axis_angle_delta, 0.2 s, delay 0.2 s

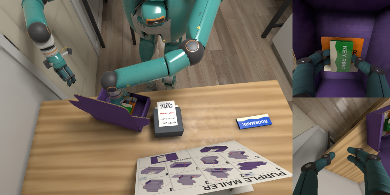R 521 -287 123, 25 13 -96, 27 94 20, 30, tips 0 -24 145, 12 23 146, -12 23 146. L 549 -20 34, 1 -1 -100, 100 -1 1, 47, tips 0 32 145, 12 -33 146, -12 -33 146. Base. Camera 809 241 789, -40 -20 -89, -30 95 -8

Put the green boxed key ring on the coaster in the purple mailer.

right position: 0.0 0.0 0.0; gripper: 3.0; thumb: 0.0 0.0 0.0; index: 0.0 0.0 0.0; middle: 0.0 0.0 0.0
left position: 0.0 0.1 -0.2; rotation: 0.95 0.29 0.10 0.3; gripper: 5.5; thumb: 0.0 0.6 0.0; index: 0.0 -0.6 0.0; middle: 0.0 -0.6 0.0
base: 0.0 0.0 0.0
